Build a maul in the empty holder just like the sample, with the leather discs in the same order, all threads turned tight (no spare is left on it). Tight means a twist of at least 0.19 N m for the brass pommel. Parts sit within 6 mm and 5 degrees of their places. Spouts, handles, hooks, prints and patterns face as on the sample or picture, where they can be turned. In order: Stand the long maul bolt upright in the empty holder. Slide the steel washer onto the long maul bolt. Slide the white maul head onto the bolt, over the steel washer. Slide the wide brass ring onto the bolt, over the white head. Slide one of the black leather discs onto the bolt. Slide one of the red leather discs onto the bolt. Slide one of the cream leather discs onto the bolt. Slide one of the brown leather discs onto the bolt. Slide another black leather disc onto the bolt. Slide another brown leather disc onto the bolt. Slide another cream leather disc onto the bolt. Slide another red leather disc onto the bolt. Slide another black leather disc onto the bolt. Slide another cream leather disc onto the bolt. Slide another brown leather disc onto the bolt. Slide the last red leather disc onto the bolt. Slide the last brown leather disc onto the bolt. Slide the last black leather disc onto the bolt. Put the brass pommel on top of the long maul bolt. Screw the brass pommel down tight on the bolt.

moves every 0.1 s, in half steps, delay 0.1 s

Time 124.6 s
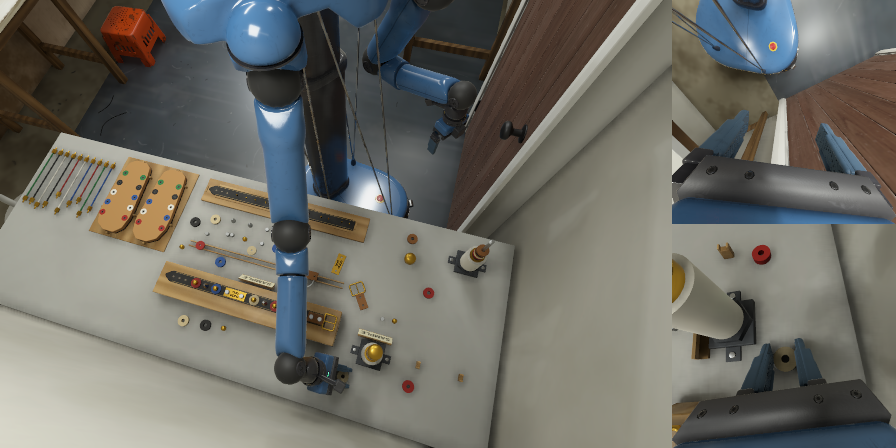C570 R500787244556582488478501402031e467723330 L582775425500600500581500559094e528738480

R507442552
R517442576500496500500
R525448590500494500500
R538452593502494499500
R548456590502494499500
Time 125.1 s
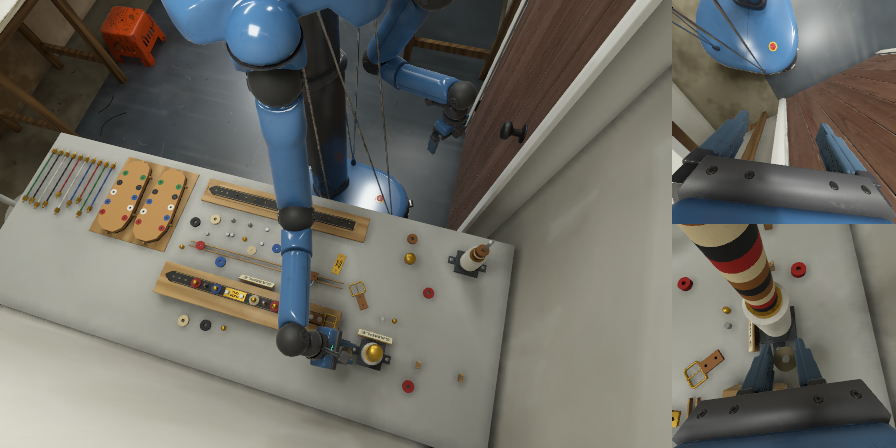C570 R503773262556582489481500402031e468735346 L582775425500600500581500559094e528738480

R558458583502494499500
R568458576501494497500
R576458570499494498500
R581458563500494500500
R585456557502494499500
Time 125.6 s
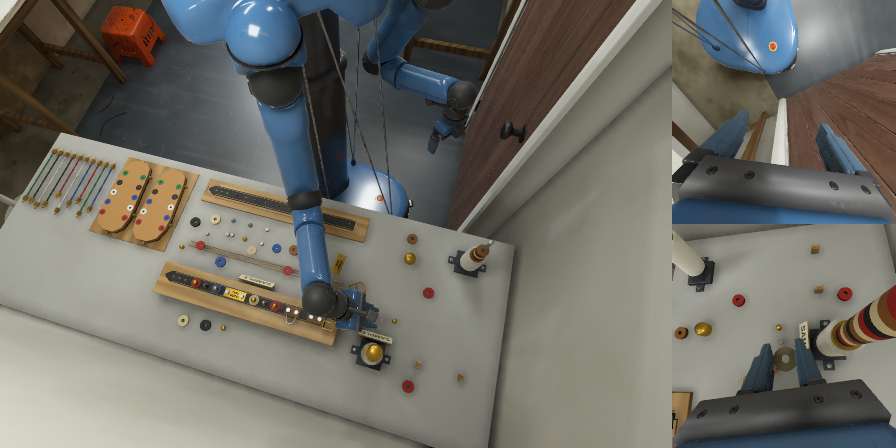C570 R521761284556582491485499401031e472741361 L582775425500600500581500559094e528738480

R587456551502492499500
R590458548
R591458545499494498500
R590456543499494498500
R590454543502494499500
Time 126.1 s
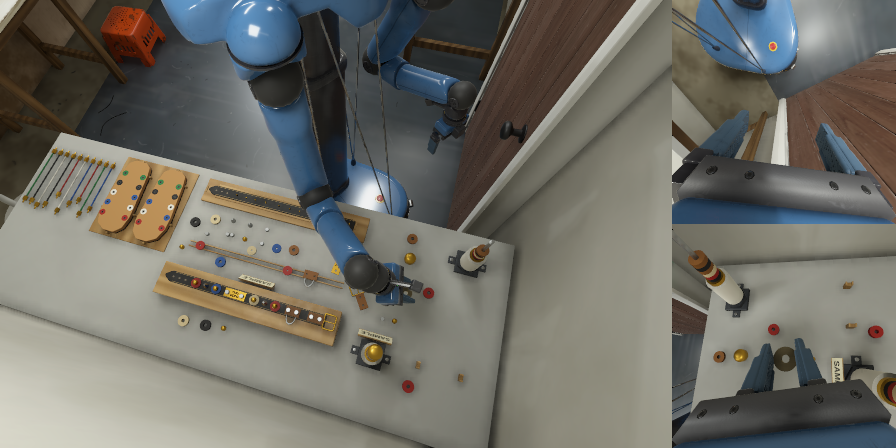C570 R545750298557582495491500400031e479741363 L582775425500600500581500559094e528738480

R590454543502494499500
R590454543499494498500
R589452542499494498500
R588452544500494500500
R586452545500494500500
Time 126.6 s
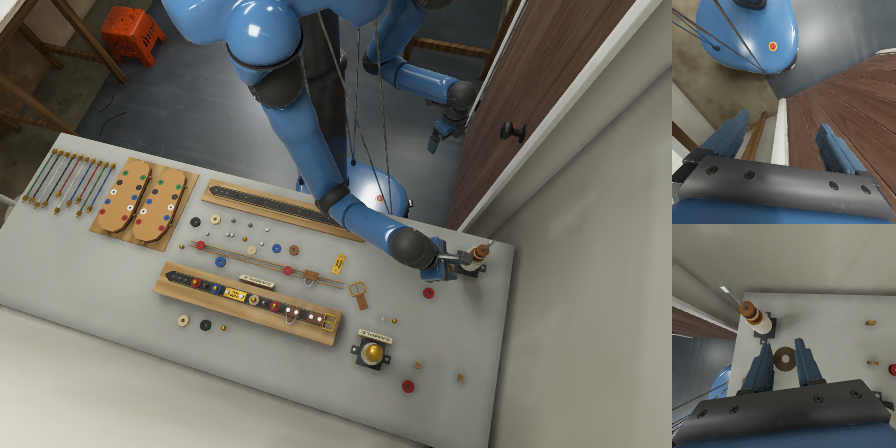C570 R569737310557582498496500400031e492737360 L582775425500600500581500559094e528738480

R587452547500494500500
R585456548500494500500
R581464548501494497500
R565484538501496497500
R546504527499496498500
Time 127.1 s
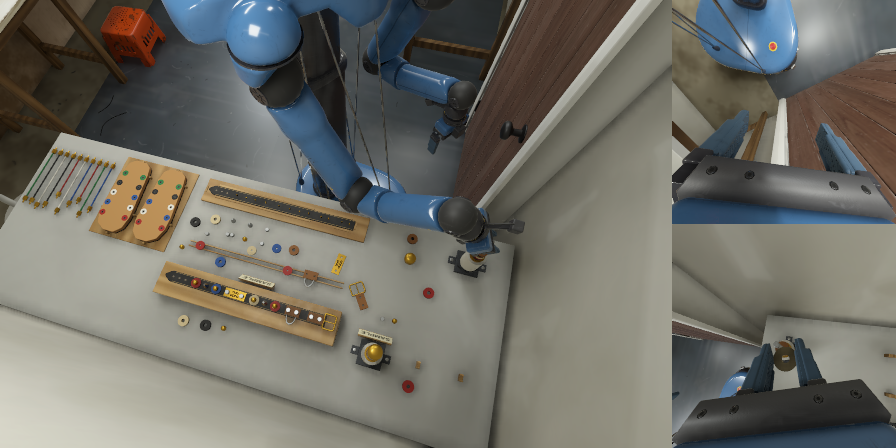C570 R592726323557582501502500400031e508730358 L582775425500600500581500559094e528738480

R522518514
R506520504
R500514500
hold
hold
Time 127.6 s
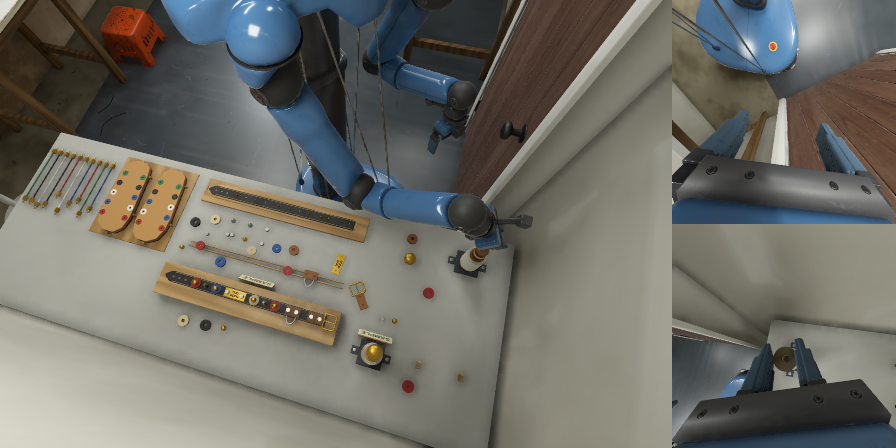C570 R597730326558582502503500400031e510730361 L582775425500600500581500559094e528738480

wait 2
R497500499501498502500
hold
R499504498
R500508500
R500514500
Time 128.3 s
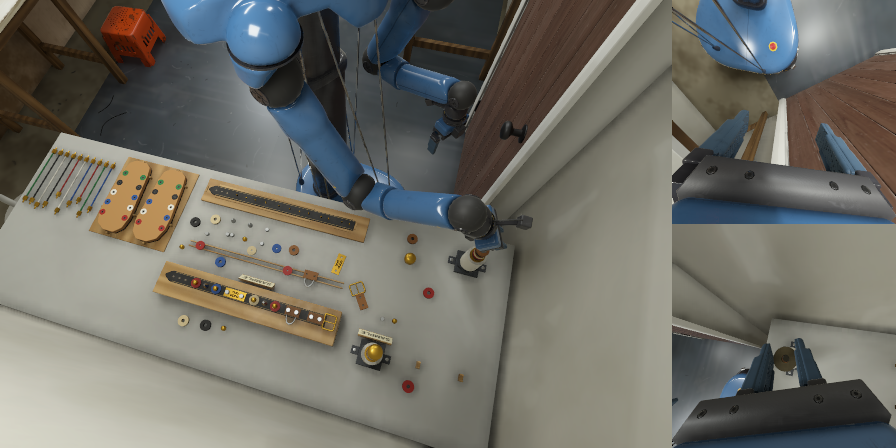C570 R597730326557582502504500400031e510730360 L582775425500600500581500559094e528738480

R500520500
R500538500
R500554500
R500562500
R498560501
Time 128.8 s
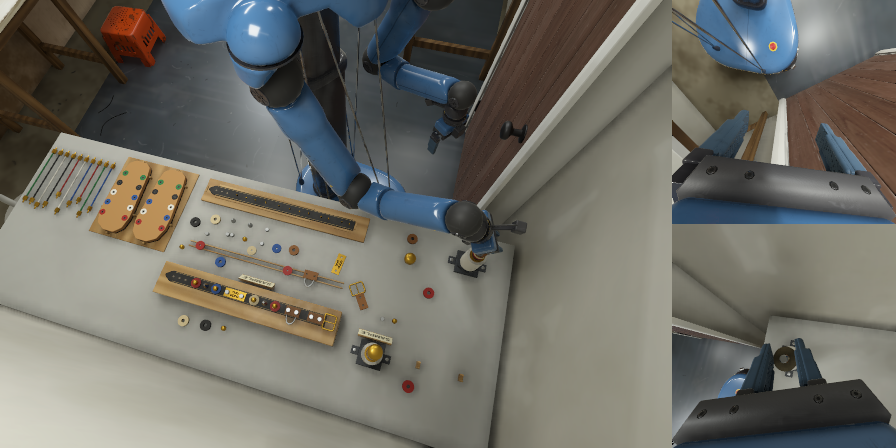C570 R597739326557582503504500400031e507732363 L582775425500600500581500559094e528738480

R498544501
R500526500
R500514500
R500506500500500500511
R500502500
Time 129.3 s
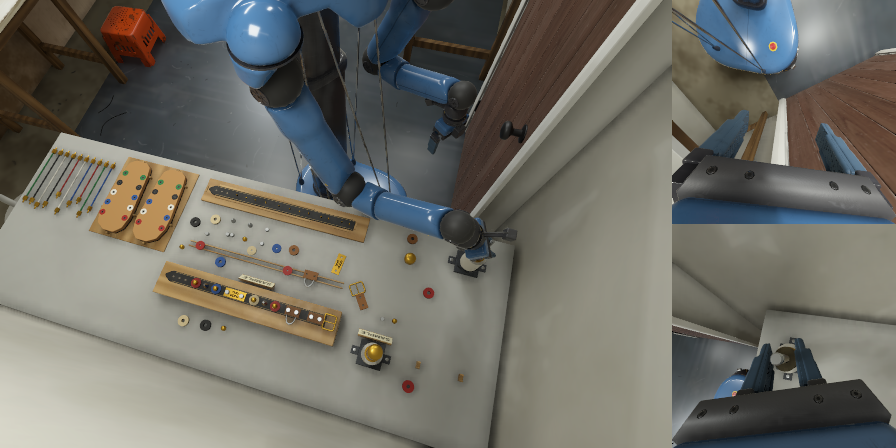C570 R597750326557582502504500400031e503735365 L582775425500600500581500559094e528738480

hold
hold
hold
hold
hold
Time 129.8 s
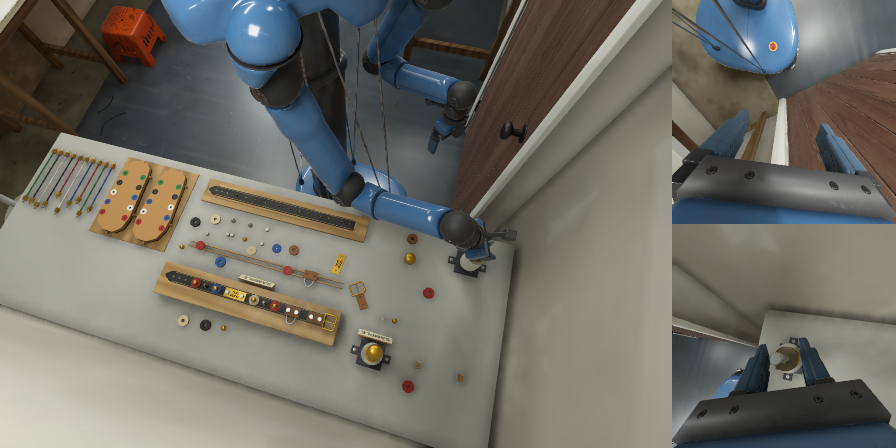C570 R597750325557582502504500400042e503735365 L582775425500600500581500559094e528738480

hold
R487494500
R471488500500500500503
R451484499
R435486494
R434512478
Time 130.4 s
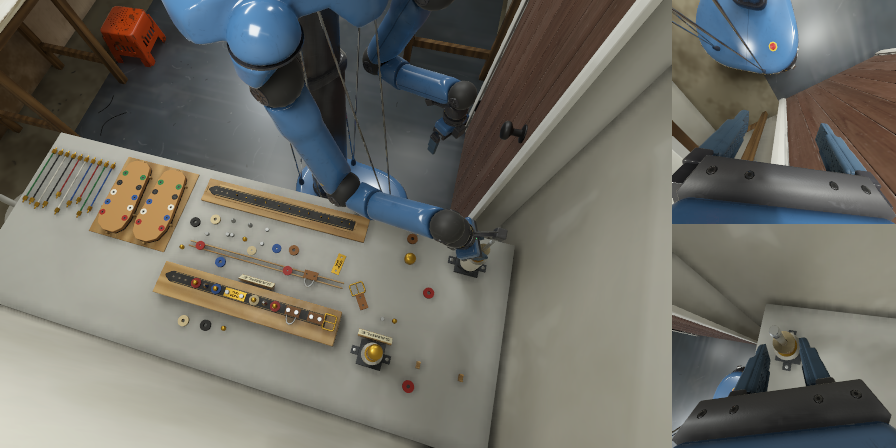C570 R589747325557582502504500400043e500737366 L582775425500600500581500559094e528738480

R440544462
R448568452
R454580447
R452584446
R450580446
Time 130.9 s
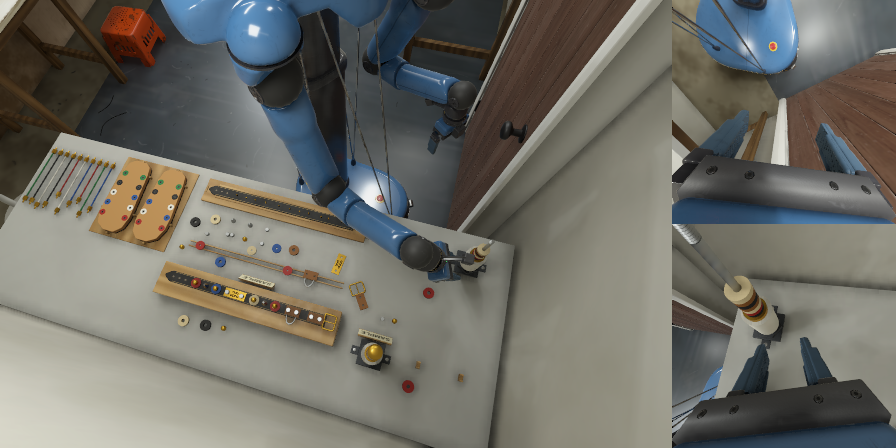C570 R574763313557582503504500400045e489740367 L582775425500600500581500559094e528738480

R455578453500502500500
R467574463
R482558477
R494536492
R500516500
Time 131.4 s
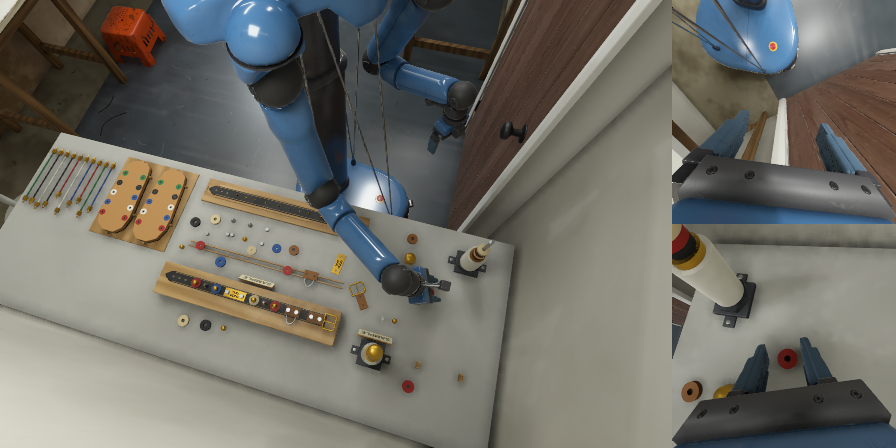C570 R565782303557582503504501400045e484741366 L582775425500600500581500559094e528738480

hold
hold
hold
hold
R500510500
R498522501
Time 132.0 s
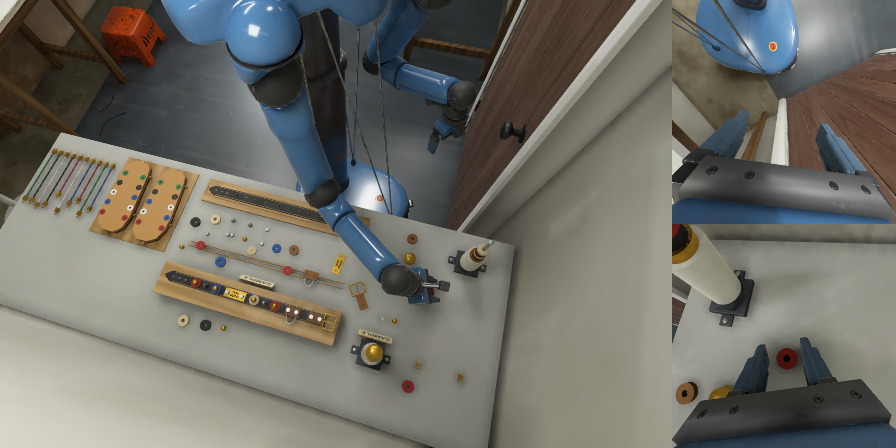C570 R565783303557582502504500400045e484741366 L582775425500600500581500559094e528738480

R498526501
R498524501
R500516500
R500508500
R500502500
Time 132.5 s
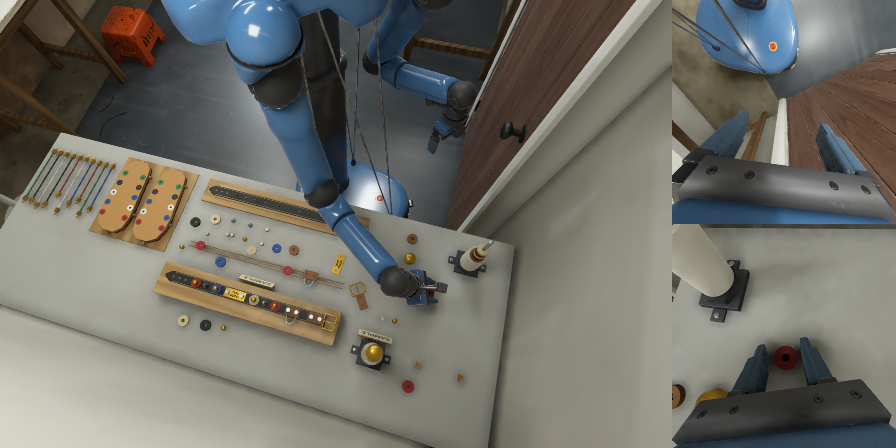C570 R565789303557582502504501400045e484741366 L582775425500600500581500559094e528738480

hold
R500500500497500499478
hold
R500498500500500500500
hold
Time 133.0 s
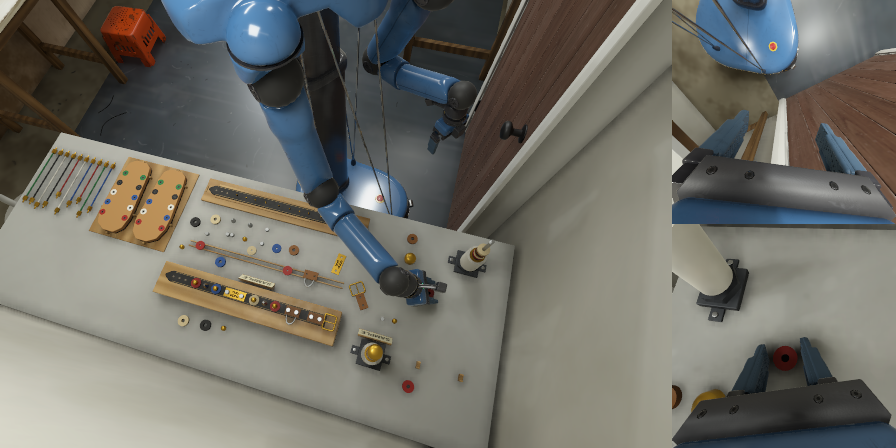C570 R565789303558582501503499400045e484742367 L582775425500600500581500559094e528738480

R500500500
hold
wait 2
R500488500
R501474502
R507452505
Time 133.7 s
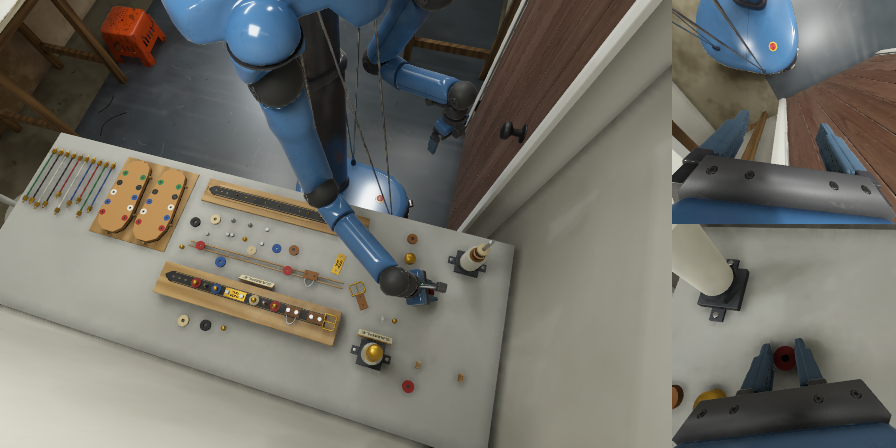C570 R565788303557582502503500400032e484741367 L582775425500600500581500559094e528738480

R515432513
R527418518
R534412526
R539410530
R542412531
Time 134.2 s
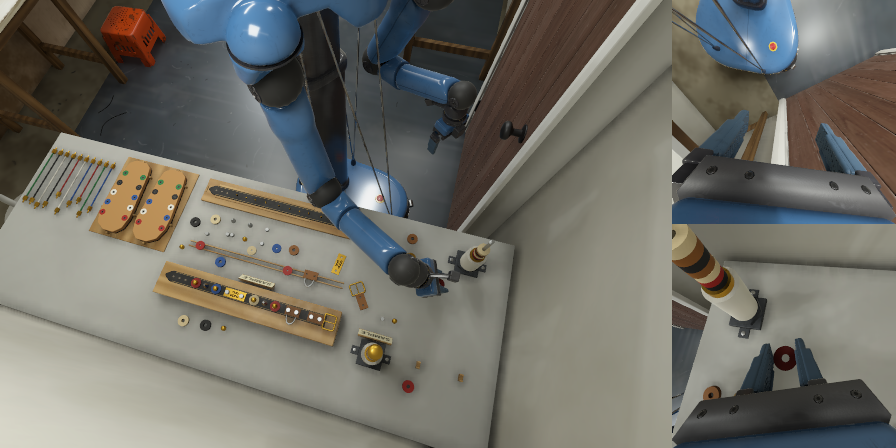C570 R570770307557582501503499400032e487741366 L582775425500600500581500559094e528738480

R540414532
R540412532
R542412533
R544414532
R546416531
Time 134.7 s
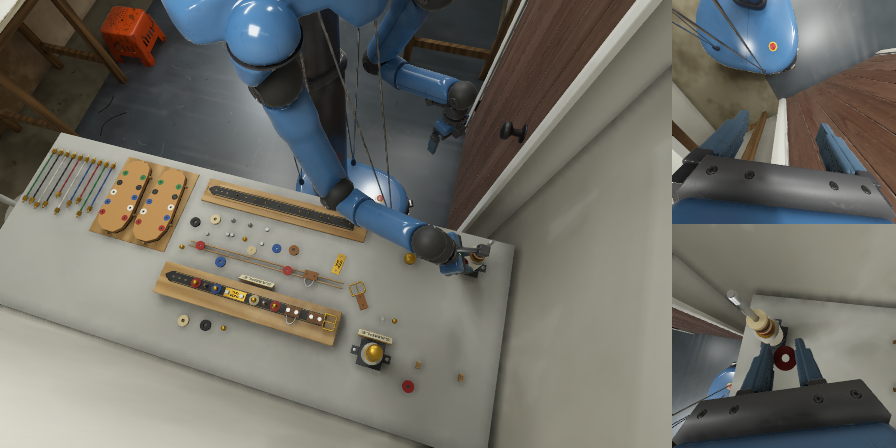C570 R581745317557582501503499400032e496737363 L582775425500600500581500559094e528738480

R548420530
R548432526
R544450521500498500500
R532482516
R520510510
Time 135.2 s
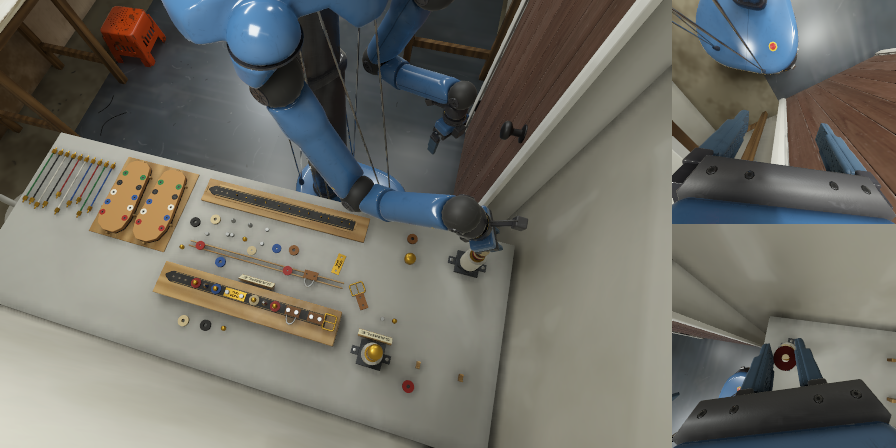C570 R594726324557582502504500400032e510729359 L582775425500600500581500559094e528738480

R509520505
R501520502
R500512500
hold
hold
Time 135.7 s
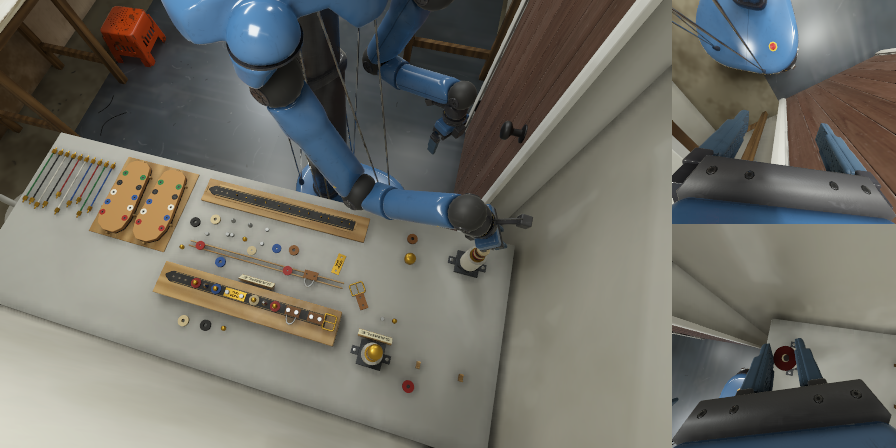C570 R596729326557582502504500400032e510730360 L582775425500600500581500559094e528738480

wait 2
R497500499
R499502498503502501500
R500506500
R500508500500500500500
R500512500
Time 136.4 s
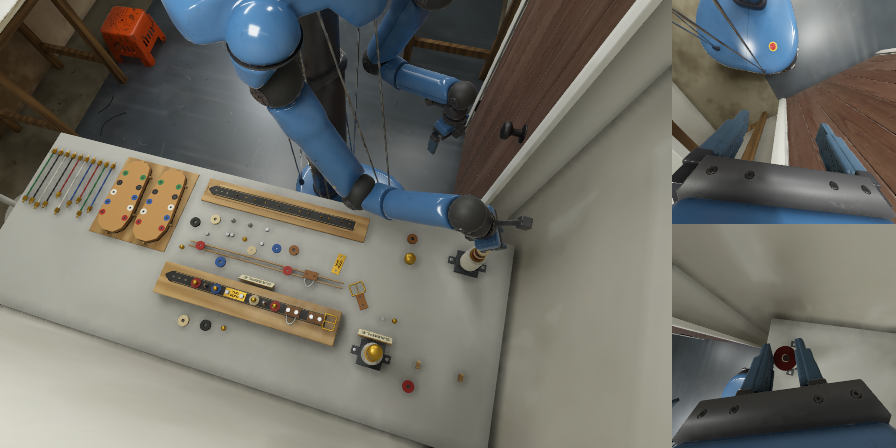C570 R596730326557582503503501400032e510730360 L582775425500600500581500559094e528738480

R500518500
R498534501
R498548501
R500554500
R500554500
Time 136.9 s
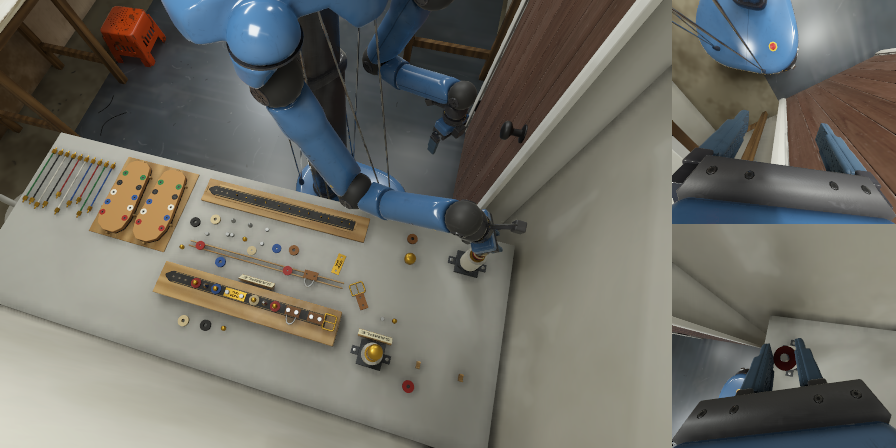C570 R596738326557582503504501400032e507732362 L582775425500600500581500559094e528738480

R500540500
R500524500
R500512500
R500506500500500500510
hold
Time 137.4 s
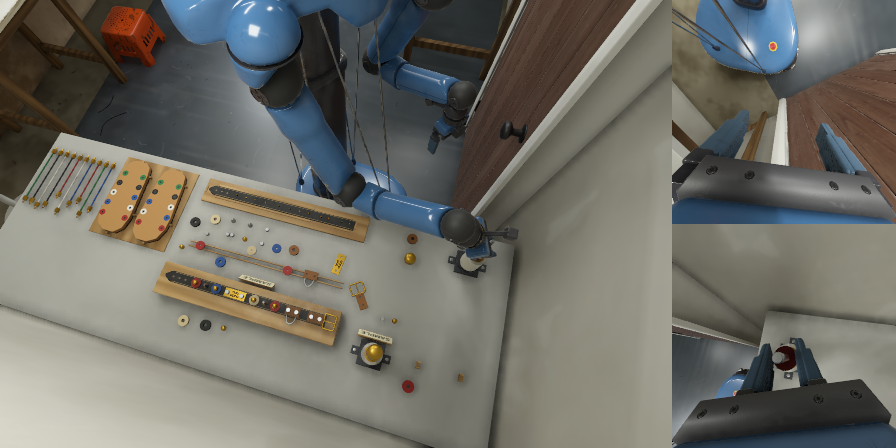C570 R596748325557582502504500400032e504735365 L582775425500600500581500559094e528738480

hold
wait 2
R500500500
hold
hold
R487496502
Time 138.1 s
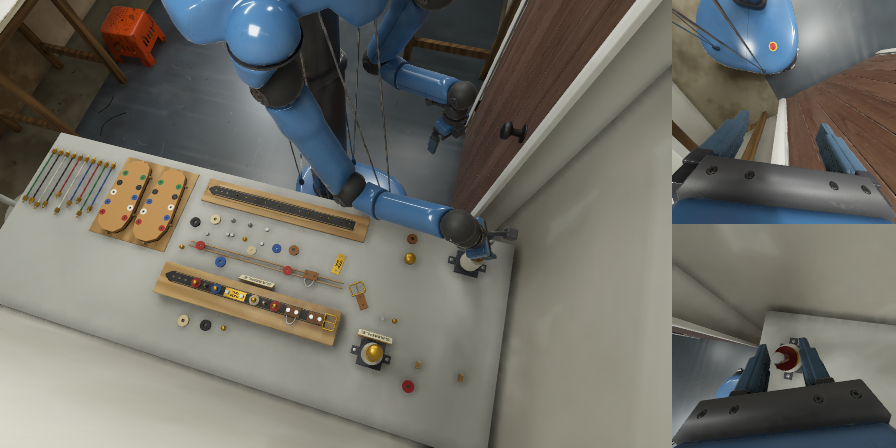C570 R596748325557582502504500400042e503735365 L582775425500600500581500559094e528738480

R473490500500500500503
R454484498500502500500
R436480495500504500500
R416490487500510500500
R403502478500514500500
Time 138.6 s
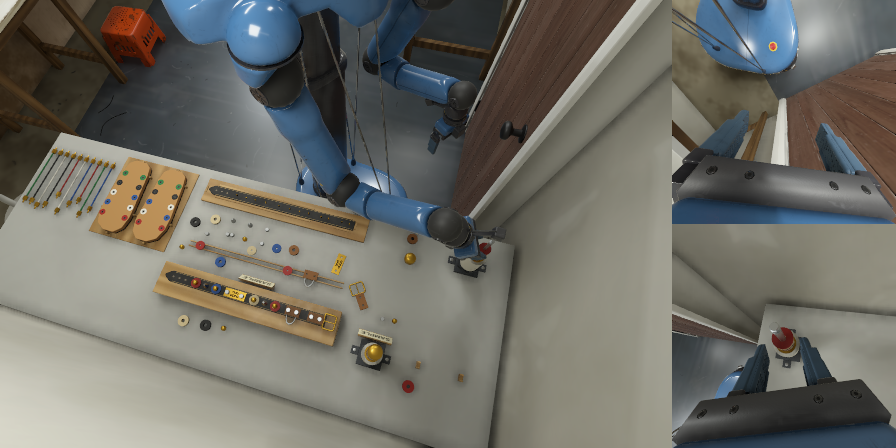C570 R587745325557582502502500400045e498737366 L582775425500600500581500559094e528738480

R398510473500512500500
R398516472500512500500
R399520471500512500500
R401520470500512500500
R401520470500512500500
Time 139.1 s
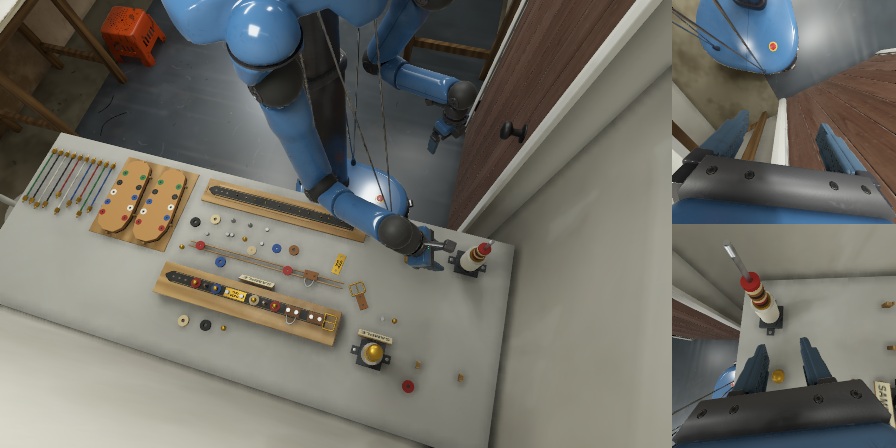C570 R559748317558582495490500400045e482743372 L582775425500600500581500559094e528738480

R398522469500512500500
R398522469500512500500
R401522470500510500500
R401522470500510500500
R400524468500510500500
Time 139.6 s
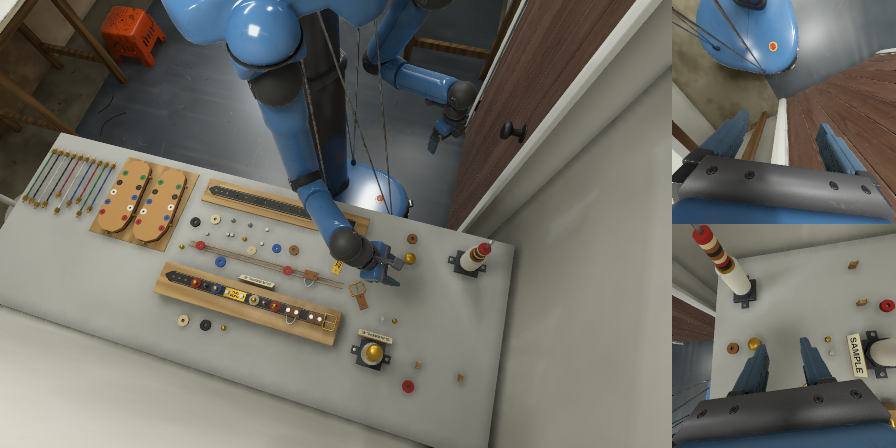C570 R532753309557581488480501402045e471745379 L582775425500600500581500559094e528738480

R400522468498510501500
R400522468498510501500
R399522471501510502500
R399522471501510502500
R399520471500510500500
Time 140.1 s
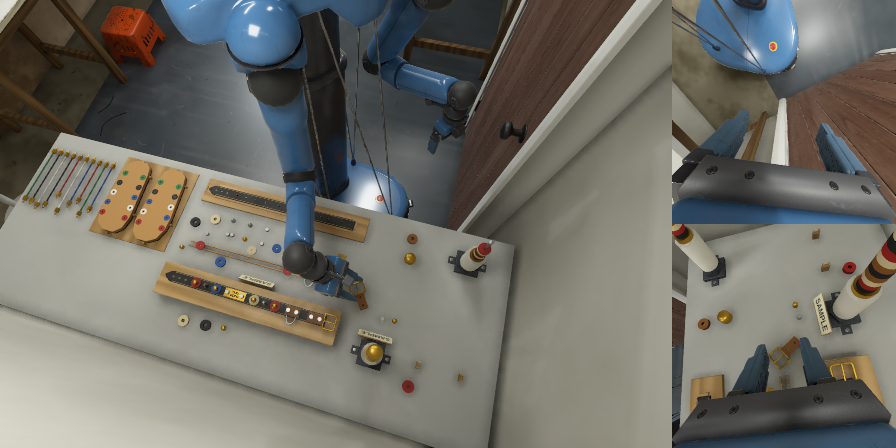C570 R504759300556581483470501404045e467746382 L582775425500600500581500559094e528738480

R399520471500510500500
R398520472499510503500
R398520472499510503500
R398518472501508502500
R397518474501508502500
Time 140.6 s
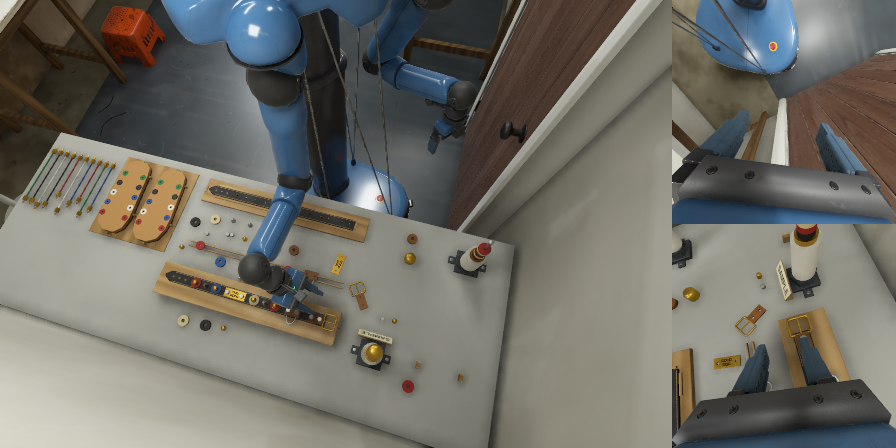C570 R479764293555581478462500407045e464745378 L582775425500600500581500559094e528738480

R396516477499508503500
R397516479498506501500
R397516479500506500500
R396516481501506502500
R396514483
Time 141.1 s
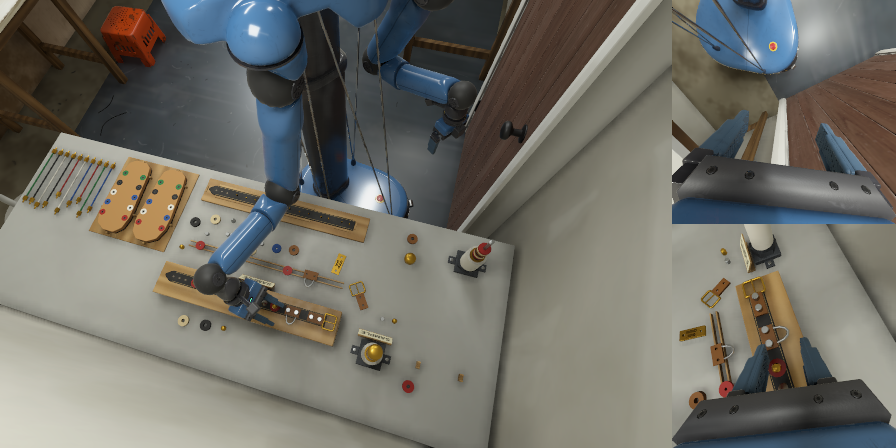C570 R448770285553580474456500410045e455742368 L582775425500600500581500559094e528738480

R396514486501504502500
R395514489
R395514490501502502500
R395516490
R396518492499502503500
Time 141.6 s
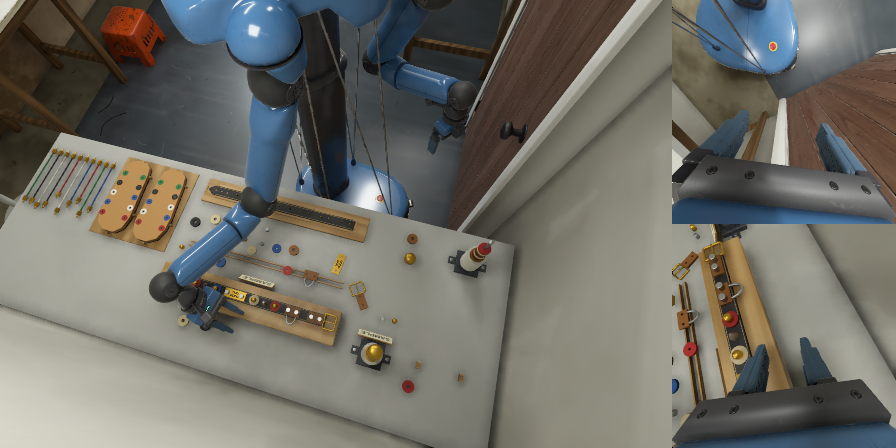C570 R419774281552581473453501412045e440736357 L582775425500600500581500559094e528738480

R407524496
R423530497502500504500
R451530499
R478526500
R494516501
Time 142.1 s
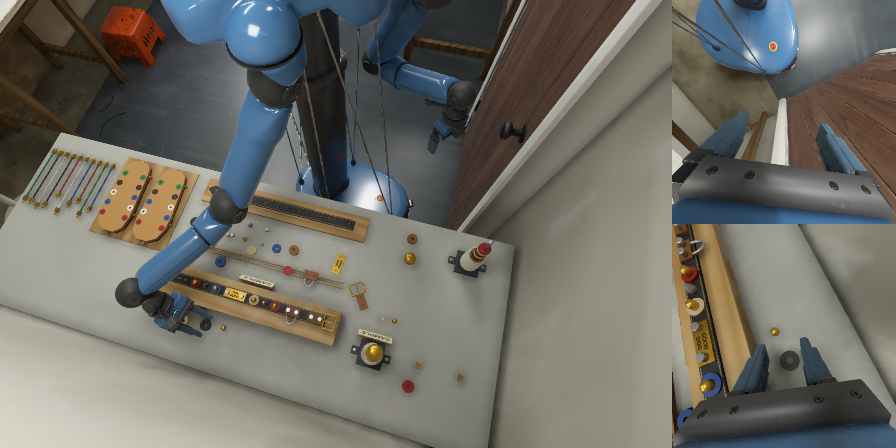C570 R396781280551582474453501412045e425725350 L582775425500600500581500559094e528738480

hold
hold
hold
hold
R502510499
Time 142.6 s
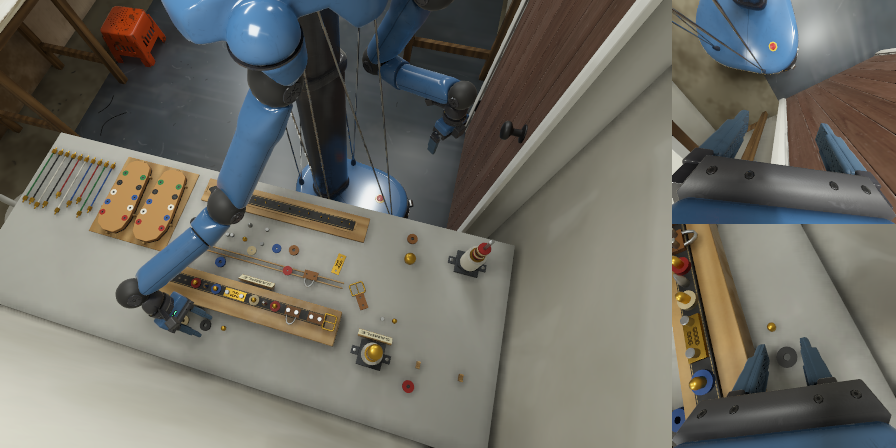C570 R396783280551582473453500412045e424724349 L582775425500600500581500559094e528738480

R502522499
R502526499498500501500
R502522499
R500516500
R500506500
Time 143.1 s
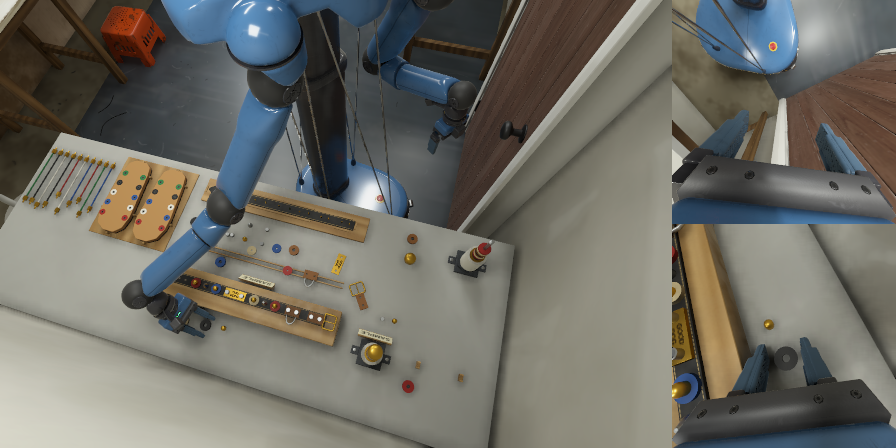C570 R396788280551582473453500412045e424724349 L582775425500600500581500559094e528738480

hold
R500500500500500500478
hold
hold
hold
hold
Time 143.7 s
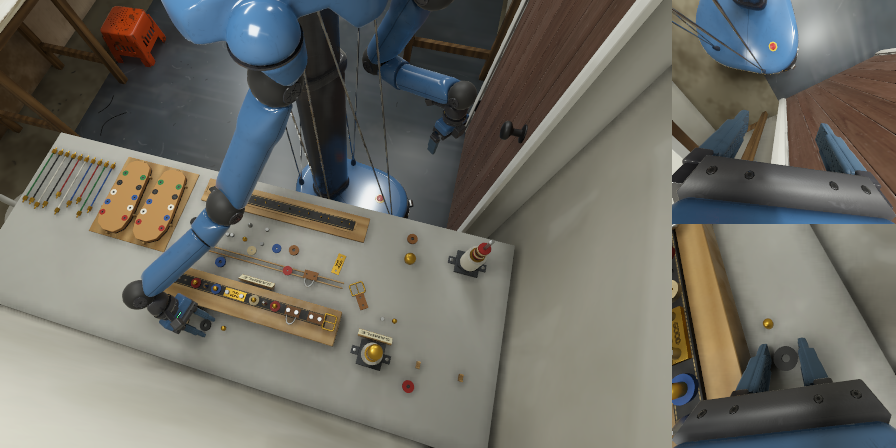C570 R396789280551582473453500412032e423724349 L582775425500600500581500559094e528738480

hold
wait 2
R500486500
R506472499499500498500
R531460500
R560454500498500496500
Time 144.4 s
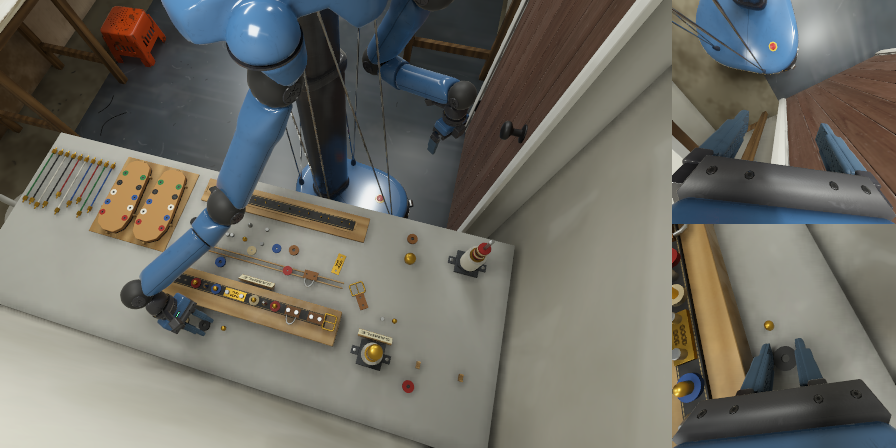C570 R396786279551582473453500412031e424724349 L582775425500600500581500559094e528738480

R584456499497498495500
R598460500497498495500
R606466503497498495500
R606470504
R607474506500496496500
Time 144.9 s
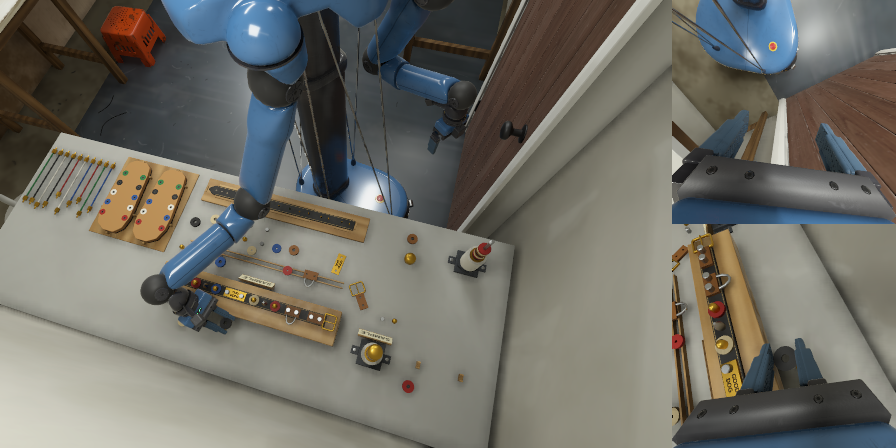C570 R419775280553580471454499411031e439735357 L582775425500600500581500559094e528738480

R606474509500496496500
R605474511498496496500
R604474514498496496500
R604474517498494496500
R602474518499492498500
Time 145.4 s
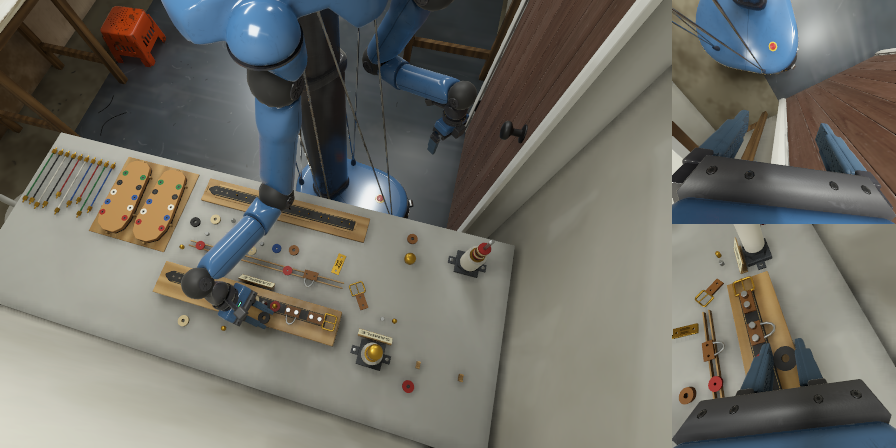C570 R448768283556578472456499410031e454742366 L582775425500600500581500559094e528738480

R601474520501492497500
R601474525501492497500
R602474527499492498500
R600472527500492500500
R599470530500492500500
